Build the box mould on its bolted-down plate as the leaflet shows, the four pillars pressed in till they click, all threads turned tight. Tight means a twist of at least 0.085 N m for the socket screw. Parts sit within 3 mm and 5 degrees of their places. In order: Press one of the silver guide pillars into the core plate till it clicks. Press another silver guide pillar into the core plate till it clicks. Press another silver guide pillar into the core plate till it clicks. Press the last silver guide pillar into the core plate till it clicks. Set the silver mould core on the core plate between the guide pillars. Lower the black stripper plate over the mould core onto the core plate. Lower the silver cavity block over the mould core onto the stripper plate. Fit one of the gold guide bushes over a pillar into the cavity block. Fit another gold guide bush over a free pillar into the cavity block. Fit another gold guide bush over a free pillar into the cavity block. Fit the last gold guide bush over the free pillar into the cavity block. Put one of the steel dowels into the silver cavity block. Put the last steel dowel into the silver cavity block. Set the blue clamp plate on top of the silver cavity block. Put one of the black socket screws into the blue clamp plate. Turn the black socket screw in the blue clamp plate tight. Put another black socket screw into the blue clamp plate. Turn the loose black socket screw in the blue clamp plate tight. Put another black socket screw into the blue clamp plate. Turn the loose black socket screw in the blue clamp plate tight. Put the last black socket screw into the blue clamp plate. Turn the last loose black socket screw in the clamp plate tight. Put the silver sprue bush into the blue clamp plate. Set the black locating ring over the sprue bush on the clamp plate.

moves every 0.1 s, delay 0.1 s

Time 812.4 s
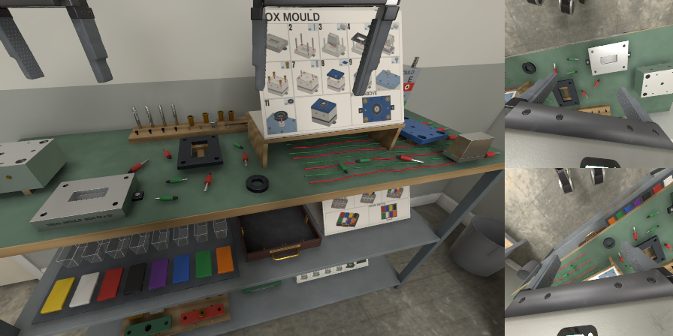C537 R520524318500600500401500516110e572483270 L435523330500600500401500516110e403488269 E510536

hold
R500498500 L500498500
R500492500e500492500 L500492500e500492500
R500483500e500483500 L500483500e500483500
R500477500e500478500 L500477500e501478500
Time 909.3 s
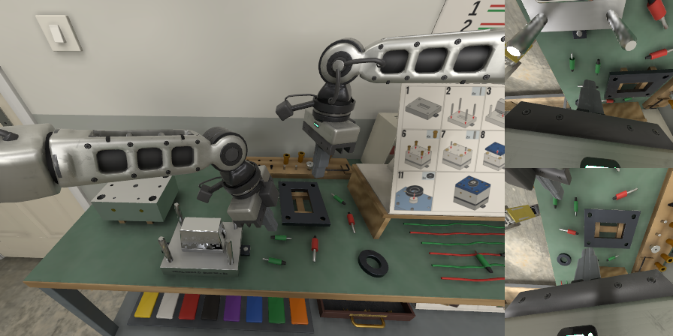C537 R538575341501600496477504597000e599514307 L516597322542591503522487597000e434532283 E479536

R500527544498508500500 L546501515501483492500
R500526545498508499500 L532512511501485492500e521505502
R499526545498508499500 L516520507502488494500
R499526544499507500500 L505515504501493496500
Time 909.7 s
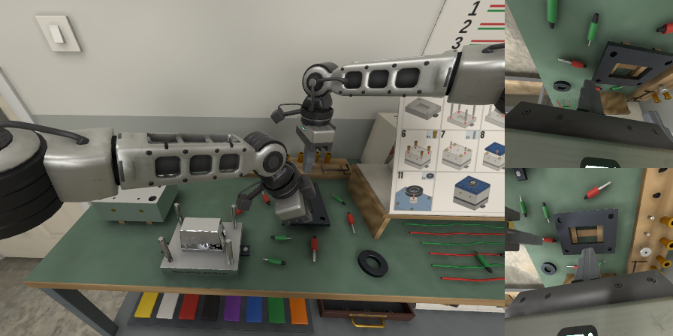C537 R537587360501600492488508599000e589519316 L535598328550586515498484599000e447534285 E479536

R499527542499507500500
R499526532499506500500 L499501500500499500500
R499523521499505500500
R500513511500503500500
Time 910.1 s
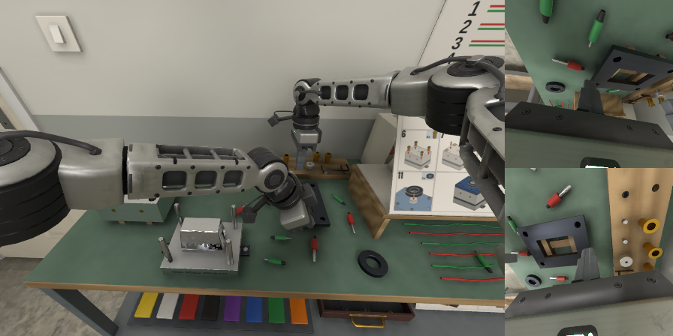C537 R537598376500599488499512599000e575528323 L536602329551584519491484598000e448536285 E479536

hold
hold
hold
hold
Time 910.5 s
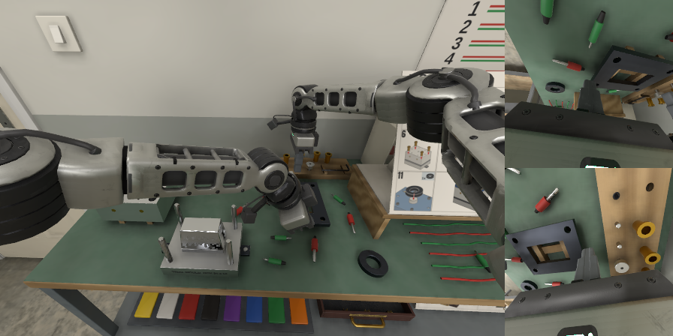C537 R537602379500599488501512599000e571530324 L536602329551584519490483598000e448535285 E479536

R501508500500501500500 L501508500
R502517499 L501516500501501500500
R502521499 L501520500
R500518500 L500518501
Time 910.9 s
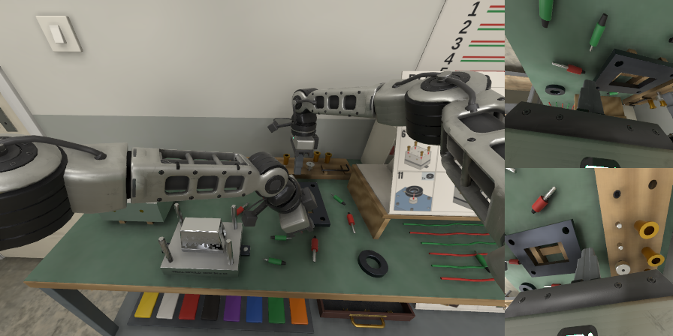C537 R537605379500599488502512599000e571532324 L536605329551584519491483598000e448538285 E479536

R499512500 L499512500
L499506500
R500501497 L500501503
R500500494 L500500506
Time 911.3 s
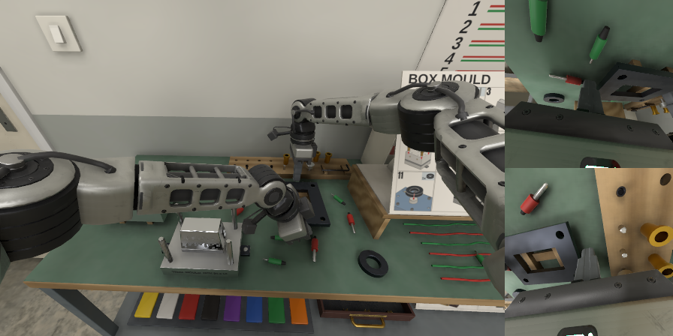C537 R537610379500599488502512599000e571535325 L536611329551584519491483598000e449541285 E479536

R501500493 L501500507
R500500494 L501500506
R500500494 L500500506
R500500494 L500500506
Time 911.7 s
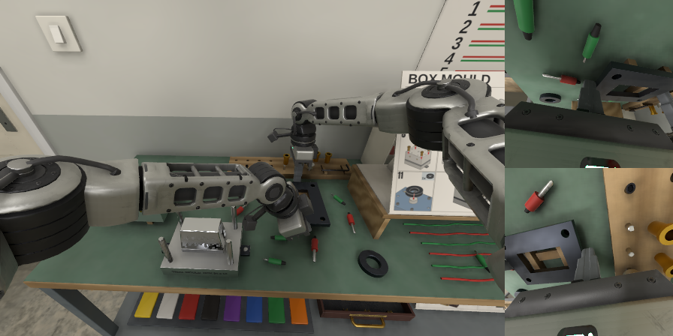C537 R537610376500599488502512599000e573534324 L536611332551584519491483598000e450543285 E479536

hold
hold
hold
R499498494 L500497507
R499495494 L500495507
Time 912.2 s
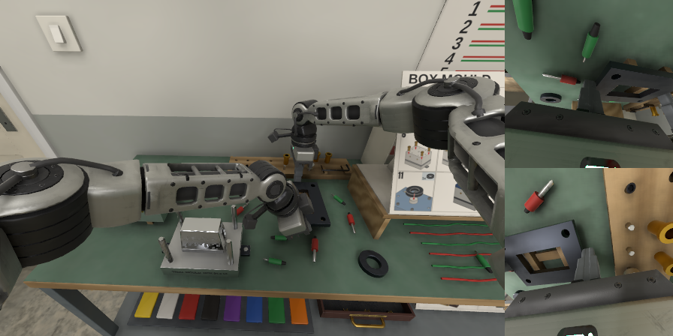C537 R537610376500600491502509600000e575533324 L536611332551584518492484598000e450543285 E479536

R500493494 L499491507
R499489494 L499486507502498499500
R495481494498495500500 L502478507502493499500e501480501
R490474494497490500500 L505471507503488499500e505468500
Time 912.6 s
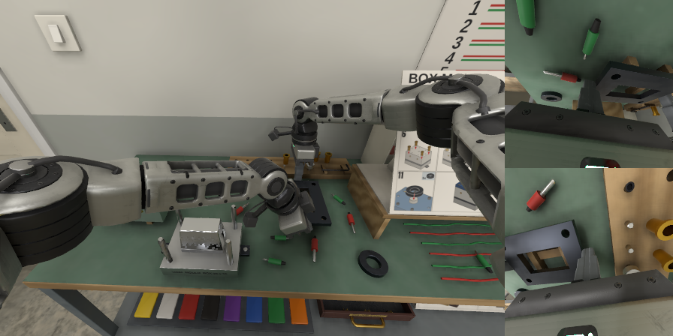C537 R537608376500600490502510600000e575532323 L537609331551584516493485599000e450543285 E479536

R487471493497487500500e491486501 L505468507503486499500
R485472492498486500500 L503470506503485500500
R483474490498486499500 L502471505503485500500
R481476488498486499500 L499474504502485500500
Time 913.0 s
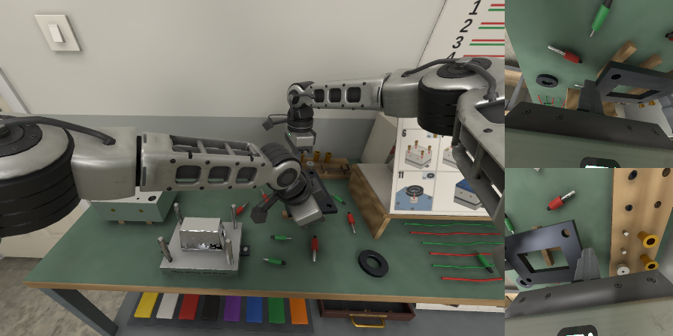C537 R533598375501600491485510598000e573526323 L540598331547584525476485596000e453530284 E479536

R479478487498486499500 L496476504502485499500e501478496
R477480485497486500500 L493478503503485500500e498481496
R476483483497487500500 L490480502503485500500
R474486482498486499500 L488483501502485500500
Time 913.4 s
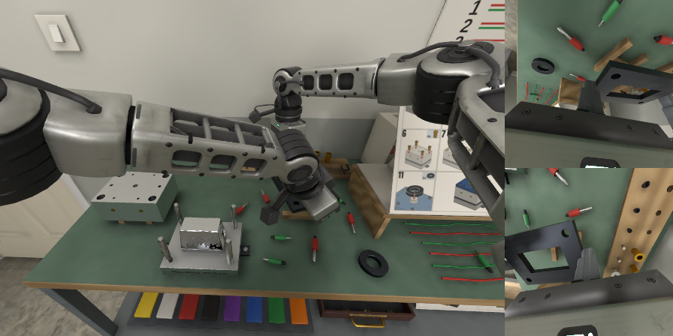C537 R524589371504600491466510593000e570522323 L540590330541584534458485589000e454521283 E479536

R472488480498486499500 L485486500502485500500
R469489479498486499500 L482487499503484500500
R468491478498487499500 L479489498503484500500
R468493477498486499500 L478491498502485500500
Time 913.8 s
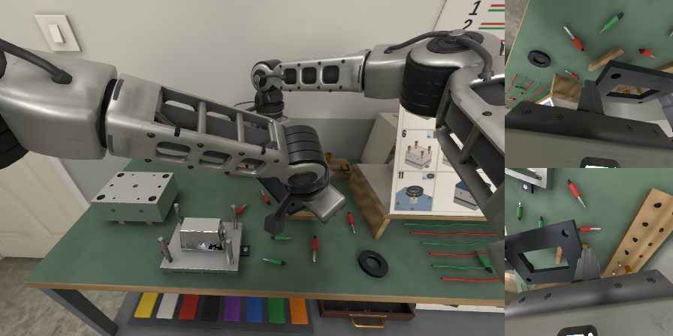C537 R512585365506599491448510585000e564520323 L535586327534584542440484579000e454513281 E479536

R468493476498486499500 L478492498502485501500
R468494476499486499500e478493499 L477491498502485501500e497481491
R468494475499486499500e477492498 L476491498502485501500
R469493475499486499500 L475492498502485501500
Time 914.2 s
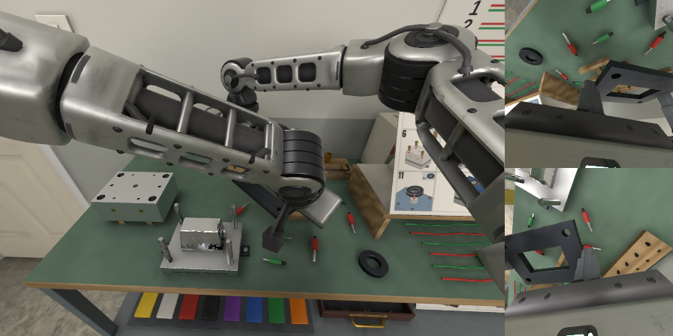C537 R498583356507599493432510573000e556518323 L528584324525584548426484566000e452507278 E479536

R470493475498486498500 L475492499502484501500
R470493475498486498500 L475492499502484501500
R471494475499486498500 L474492499502484501500
R472493475499486499500 L474492498502485502500
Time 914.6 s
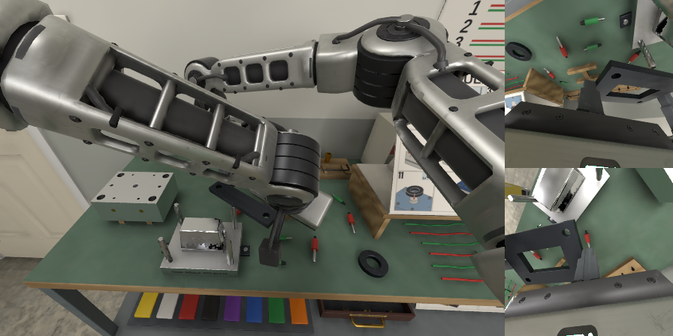C537 R484582347509599494419511558000e546517322 L520582321515584552415485550000e451502275 E479536

R473493474499486498500 L473492498502485502500
R473493474499487498500 L473492499502484501500e495487492
R473494475499486498500 L472492499501484501500e495488492
R474494475499486498500 L471493498501484502500e494489492
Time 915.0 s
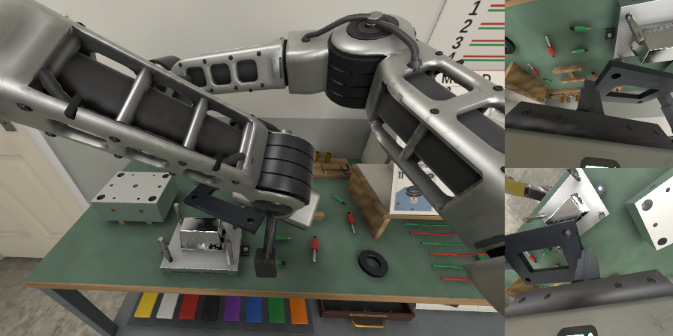C537 R471580337510599496409510541000e535516320 L512580318505584554406485532000e449498273 E479536

R475495475499486498500 L471494498502484502500
R477496476499486498500 L472495499502485502500
R482501478499486498500 L476500502501485502500
R488507481500486498500 L480506504501484502500
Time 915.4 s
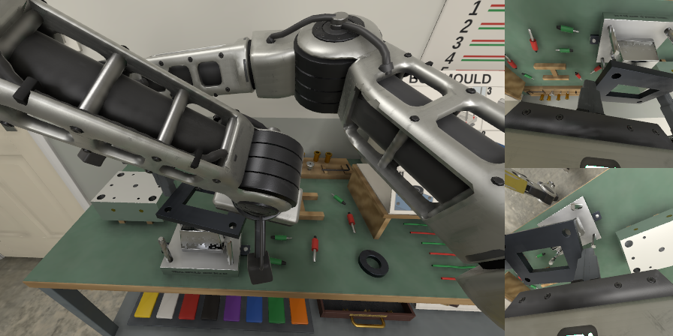C537 R459579327510599498403510522000e525517316 L502579317494584554402485513000e446495271 E479536

R494514485500487498500 L485513505501485502500
R499516489500489498500 L489515507501487502500
R502510494500493498500 L491510505501491502500
hold
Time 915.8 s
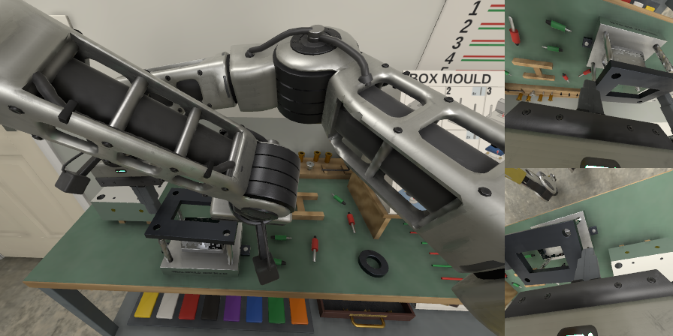C537 R454584320510600500401510504000e520519315 L498584318485584551401485495000e449498273 E479536

R505498500500499497500 L493497501
hold
hold
hold
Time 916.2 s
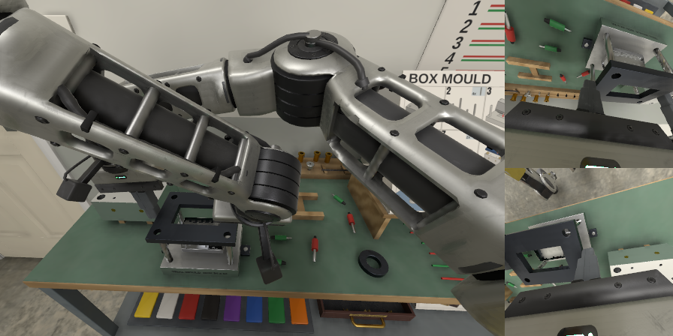C537 R454586319510600500400510502000e520520315 L498585318483584551401485493000e450499274 E479536

R505497500
hold
R505498500
R505500500499499497500 L493500502500497503500
R505502500498499497500 L493502502
R505503501 L493503502500497502500
R505503501 L493502502
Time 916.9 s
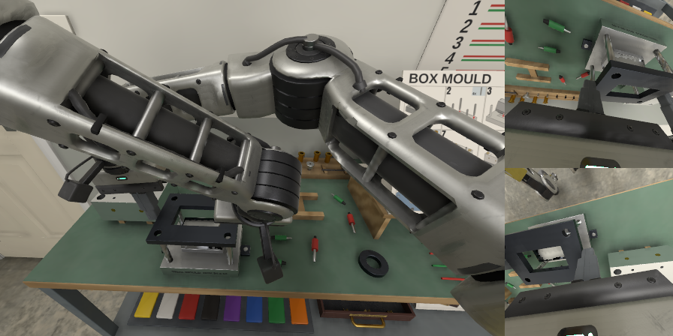C537 R454587319510599498401510501000e520521315 L498587319483585550402484492000e450500274 E479536

R505504501 L493502501
R505504501e499499499 L493503501
hold
R505498500 Le499502501
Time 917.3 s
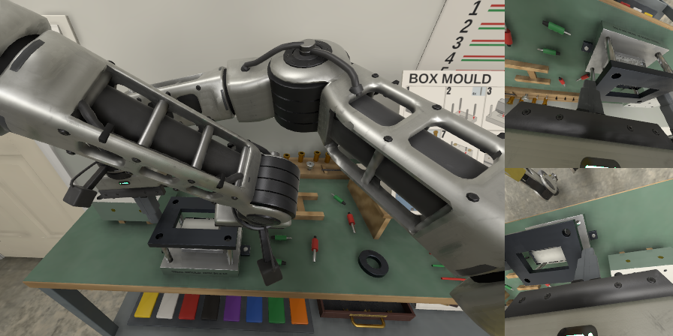C537 R454589319510599498401510501000e519522315 L498589319483585550401485491000e451501275 E479536

hold
hold
R505506501 L493506501e498509505
R505515501 L493515501e496519510
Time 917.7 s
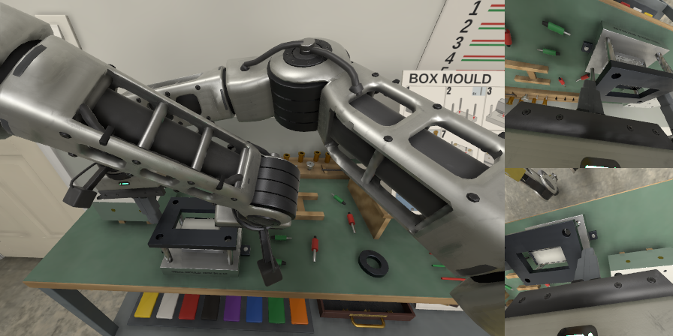C537 R454589319510599498401510501000e519522315 L498589319483585550402485491000e450502275 E479536

R505520501 L493520501e495524511
R505520501 L493519501e495525510
R505519500 L494518501e494527510
R505519501 L493518501e495524508
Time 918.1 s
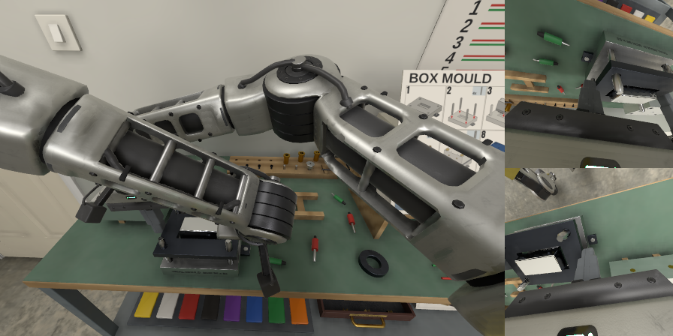C537 R454598319510599498401510501000e518526315 L498598319483585550402485491000e448511280 E479536

R505519501 L493519501e498520506
R505518501 L493518501e498520505
R505512501 L494512501e497517504
R505506501 L493505502e496511502
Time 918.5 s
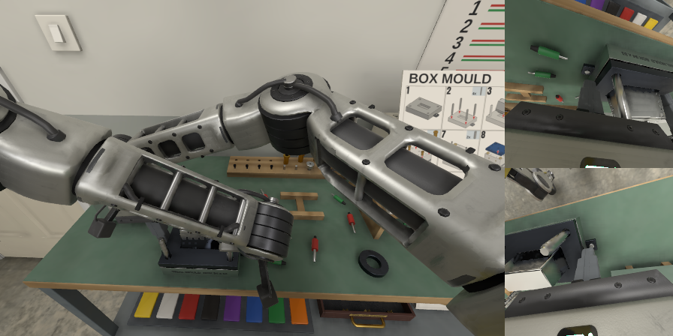C537 R454607319510599498401510501000e517531315 L498607319483585550402485491000e447522283 E479536

L493501501e497506501
hold
hold
hold
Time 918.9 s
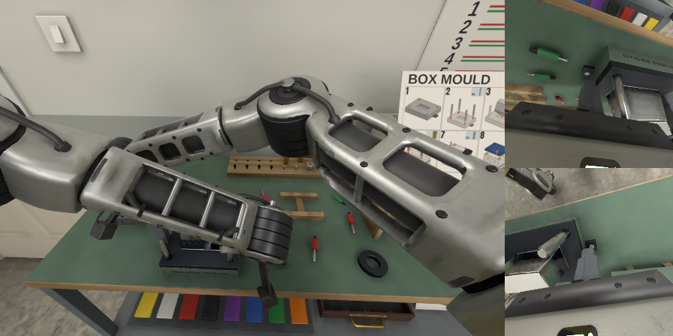C537 R454607320510599498401510501000e517531316 L498607319482585550402484491000e446525284 E479536

R501502501 L497501501
R498502501 L500501501
R494502501 L505501501
R491499500 L508499500e505507501
R493490499 L507490499e498507501
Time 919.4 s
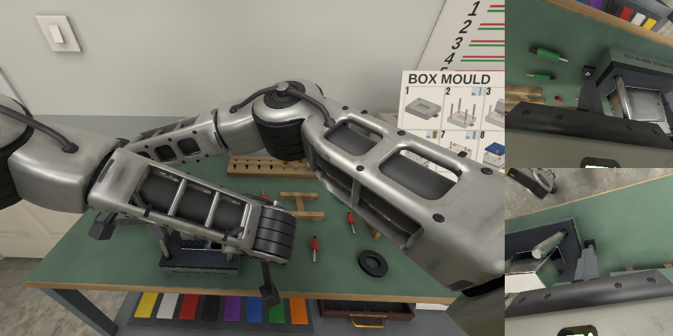C537 R453608320512599498401512501000e515532314 L499608319480584550402483490000e447526284 E479536

R497481501500500501500 L502480500
R499472506500500504500 L499470501500501499500
R500469514501500508500 L497463501500502497500
R499470531501500511500 L488458505500503496500
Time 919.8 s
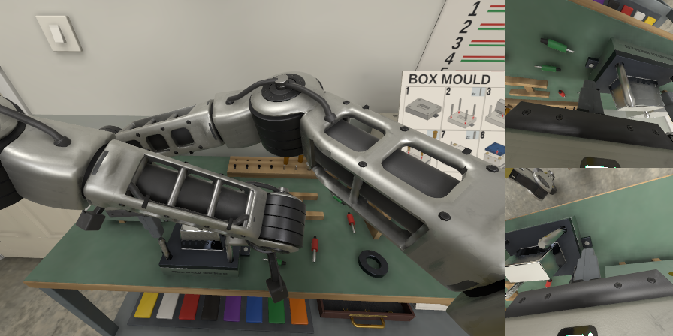C537 R451601321510599498401510501000e515529314 L500600319481585550402484490000e445525284 E479536

R500476544501501512500 L476459509500503495500
R500480552501501512500 L463471513500503495500
R500483551501500512500 L454485516500503495500e449493481
R500491541501500511500 L450495517500503495500
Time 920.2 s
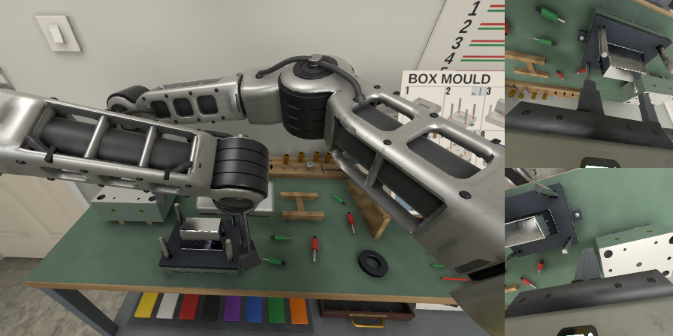C537 R450590337493600500400493501000e523526318 L491584322489585551401490495000e429517278 E479536

R500499529501501509500 L449499517500503496500
R500503516 L449501517500503496500
L448501518500502496500
L448502517500502496500e465509473
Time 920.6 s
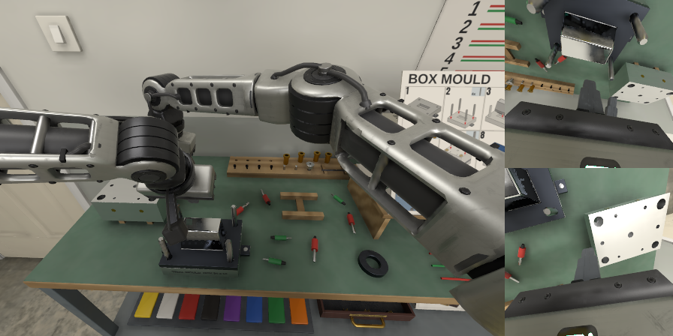C537 R450588351481598500402481502000e526529320 L469583329497586551400497499000e409519268 E479536

L448501517501502496500e471507474
L449501518501502496500
R503499499501496502500 L436502522499500495500
R500500500500499500500 L501500499500500500510
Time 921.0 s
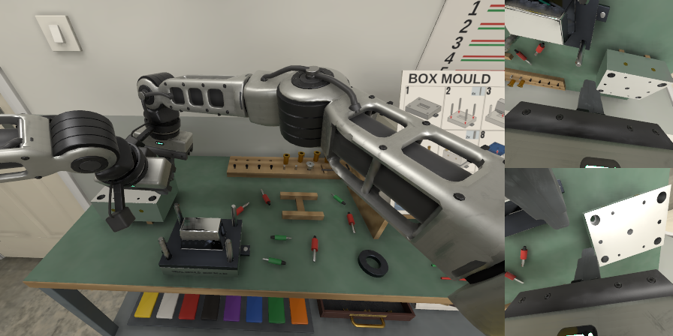C537 R449588351486599500402486510000e521530317 L452582335503584554400499507000e398522259 E479536

R494500510506499507500 L523493500500501498505
hold
hold
hold
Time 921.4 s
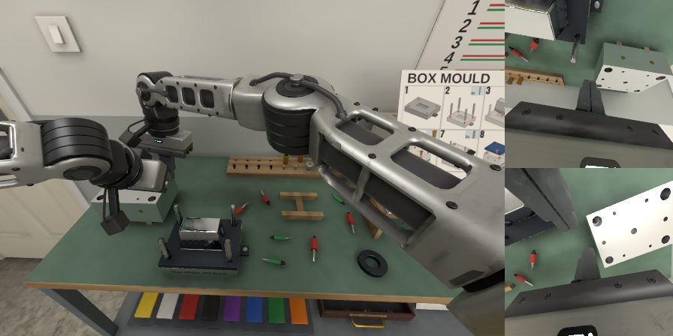C537 R449588350488599494402489514000e517531316 L451582335501582557400496507000e396522258 E479536

R499499501 L501500486
L500500475e491496488
L495501469e487495482
L488501472499500499500
